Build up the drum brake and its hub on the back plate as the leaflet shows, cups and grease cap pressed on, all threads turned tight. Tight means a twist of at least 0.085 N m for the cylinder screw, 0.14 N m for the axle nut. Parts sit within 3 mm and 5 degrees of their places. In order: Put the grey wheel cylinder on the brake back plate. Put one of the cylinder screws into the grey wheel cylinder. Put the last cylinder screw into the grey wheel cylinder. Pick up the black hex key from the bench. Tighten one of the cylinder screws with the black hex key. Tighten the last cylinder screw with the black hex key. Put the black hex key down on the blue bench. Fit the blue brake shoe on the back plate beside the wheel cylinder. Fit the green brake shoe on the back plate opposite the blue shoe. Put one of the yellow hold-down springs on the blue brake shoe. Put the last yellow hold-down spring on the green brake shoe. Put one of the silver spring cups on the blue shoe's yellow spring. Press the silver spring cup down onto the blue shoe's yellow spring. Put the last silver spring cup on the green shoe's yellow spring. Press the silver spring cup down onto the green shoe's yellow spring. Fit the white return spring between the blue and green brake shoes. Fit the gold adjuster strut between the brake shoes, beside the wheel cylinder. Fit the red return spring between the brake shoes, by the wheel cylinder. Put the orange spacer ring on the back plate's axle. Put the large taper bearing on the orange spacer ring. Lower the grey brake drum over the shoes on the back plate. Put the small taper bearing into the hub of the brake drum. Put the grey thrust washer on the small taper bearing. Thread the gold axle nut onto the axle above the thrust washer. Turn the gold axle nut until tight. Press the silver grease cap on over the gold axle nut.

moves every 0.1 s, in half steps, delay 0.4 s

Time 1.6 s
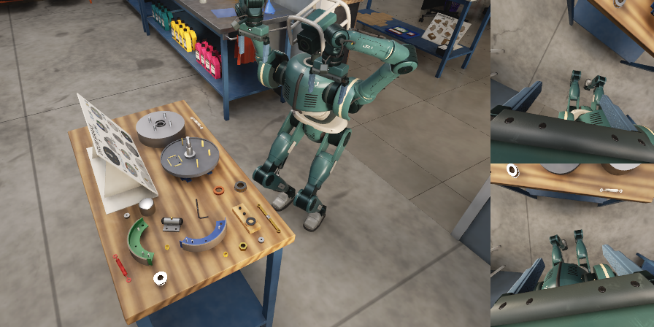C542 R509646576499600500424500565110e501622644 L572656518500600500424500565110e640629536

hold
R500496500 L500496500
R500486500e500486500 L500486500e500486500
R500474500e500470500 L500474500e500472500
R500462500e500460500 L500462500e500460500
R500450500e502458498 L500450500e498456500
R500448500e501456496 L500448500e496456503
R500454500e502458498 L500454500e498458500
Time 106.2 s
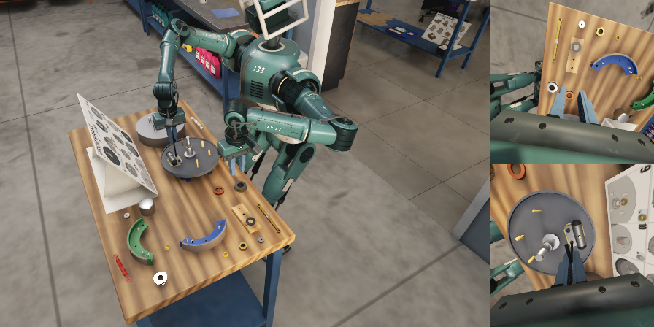C542 R431702512500600500414500450005e434625583 L494687452500600501414500449023e568645448

R500500498498380500500
R500500498500380500500
R502500498500382500500e495514497
R502500498500382500500
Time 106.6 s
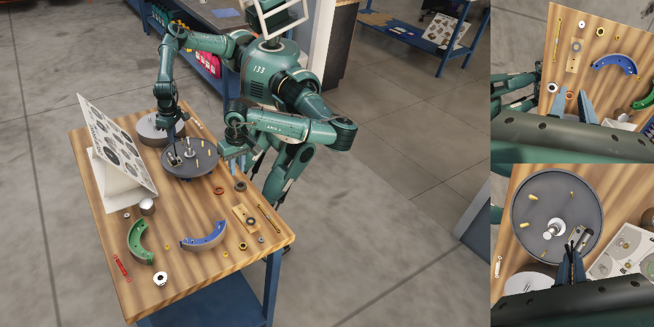C542 R431702511500600500480500402005e431630584 L494687452500600501414500449023e568645448

R502500498498382500500
R502500500498382500500
R502502500500380500500
R502500500500382500500
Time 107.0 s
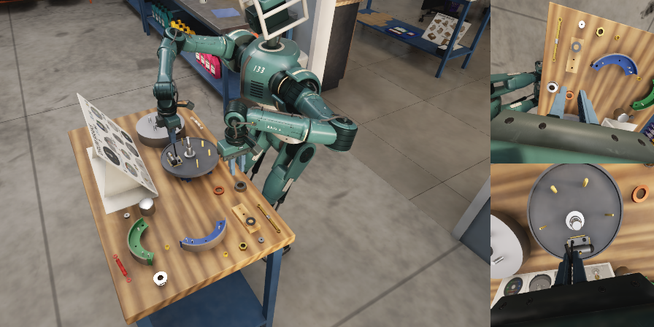C542 R431702511500600500563500423005e429634585 L494687452500600501414500449023e568645448

R504500499500382500500
R502500502500382500500
R502502502500380500500
R502500502500382498500e497508505
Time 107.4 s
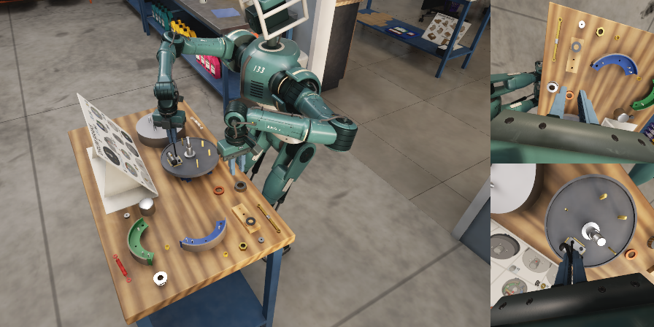C542 R432702511500600500600500499005e427638585 L494687452500600501414500449023e568645448

R500500502500382498500
R500500502500382500500
R500500502498380500500
R500500502498382500500
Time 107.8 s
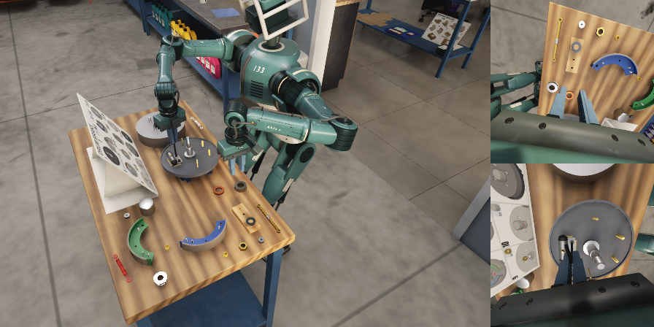C542 R432702511500600500564500577005e426642586 L494687452500600501414500449023e568645448

R498500502500382500500
R498500500500382500500
R498500500500388500500
R500500502500432500500
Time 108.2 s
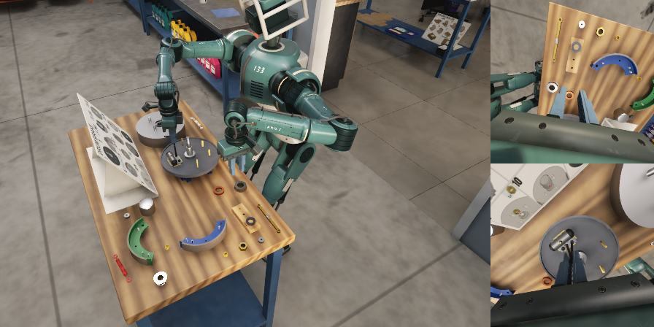C542 R432702511500600500481501598005e425644586 L494687452500600501414500449023e568645448

R500500500500474500500
R500500500
hold
hold
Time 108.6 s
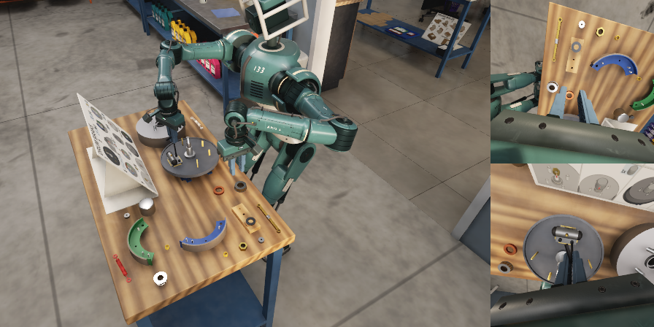C542 R432702512501600500416500554005e425647586 L494687452500600501414500449023e568645448

R498502500
R498504500
R500506500
R500506500
R500506500
R500506500e502492500
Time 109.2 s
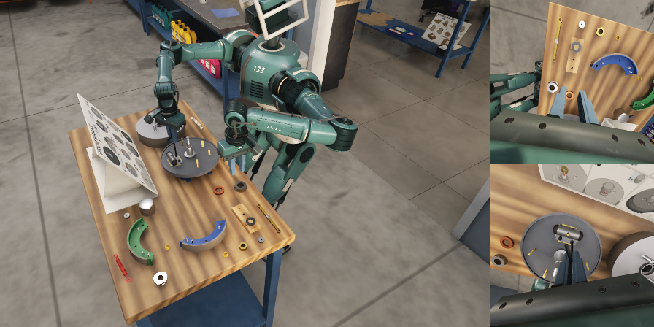C542 R432702512500600501413500550005e424647586 L494687452500600501414500449023e568645448

R500504500e502492500
hold
hold
R500504500500548500500
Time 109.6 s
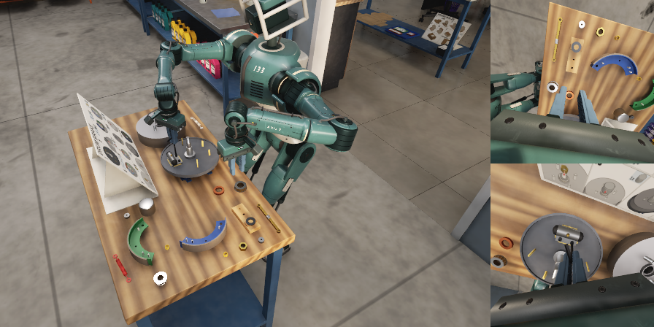C542 R432703512501600500413500550005e424648586 L494687452500600501414500449023e568645448

R502504500500598500500
R502504500502620500500
R502504498502620500500
R502504498502620500500
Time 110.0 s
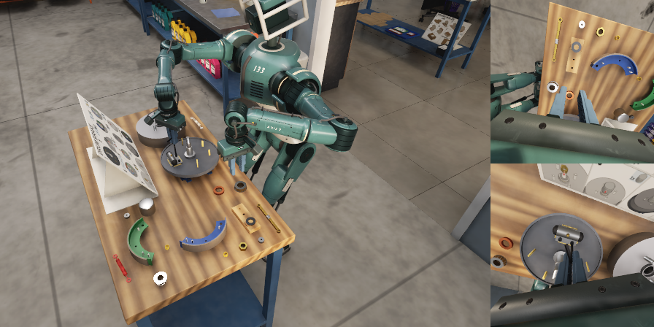C542 R432703512501600500413500550005e425646586 L494687452500600501414500449023e568646448

R500504498500620500500
R500504498500620500500
R500504498500622500500
R500504498502620500500e506482497
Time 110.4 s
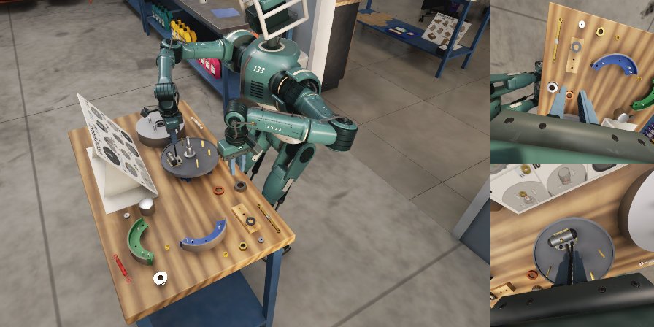C542 R432703511501600500475500597005e425645586 L494687452500600501414500449023e568646448

R498504498502622500500
R498504498500620500500
R498504500500618502500
R498504500502620502500
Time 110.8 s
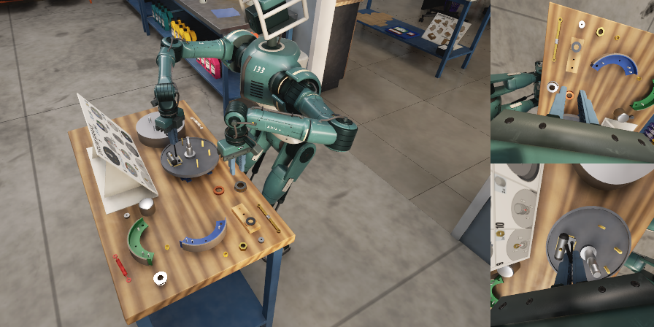C542 R432703511500600499559500581005e425643586 L494687452500600501414500449023e568646448

R498504500502620500500
R498504500500620500500
R498504500500620500500e509478496
R498504500502620500500
